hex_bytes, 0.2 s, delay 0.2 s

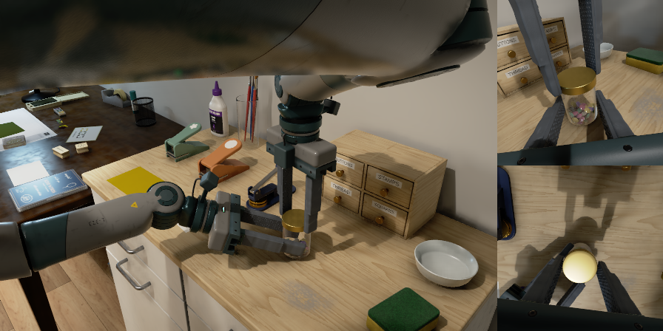R 79 449 621, 1 100 0, 58 0 -82, 59. L 77 500 620, 94 33 2, 2 0 -100, 51. Camera 1371, -1 48 88, 100 3 0

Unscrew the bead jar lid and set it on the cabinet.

8067FD7BA81580E6AE9EB800800800800800800AD2
